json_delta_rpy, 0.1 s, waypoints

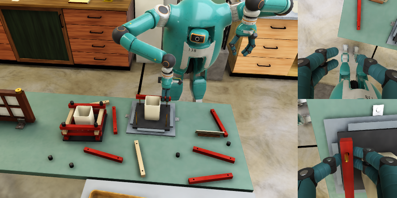R 432 -251 89, 1 -2 -100, 98 -19 2, 12, tips 0 -15 144, 12 14 146, -12 14 146. L 466 87 379, 0 0 -100, 0 -100 0, 30, tips 0 24 146, 12 -23 147, -12 -23 147. Base. Camera 1428 -452 945, -75 8 -65, 10 100 1

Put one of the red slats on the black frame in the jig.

{"right": {"position": {"x": 0.0, "y": 0.0, "z": -40.0}, "rotation": {"roll": 0.1, "pitch": 0.1, "yaw": 0.0}, "grip": 0.00, "thumb": {"thumb_x": 0.0, "thumb_y": 22.7, "thumb_z": -11.5}, "index": {"index_x": 0.0, "index_y": -21.3, "index_z": -9.9}, "middle": {"middle_x": 0.0, "middle_y": -20.8, "middle_z": -9.9}}, "left": {"position": {"x": -0.1, "y": 0.4, "z": 0.6}, "rotation": {"roll": -0.1, "pitch": 0.1, "yaw": 0.1}, "thumb": {"thumb_x": 0.0, "thumb_y": -0.6, "thumb_z": 0.4}, "index": {"index_x": 0.0, "index_y": 0.3, "index_z": 0.1}, "middle": {"middle_x": 0.0, "middle_y": 0.3, "middle_z": 0.1}}}
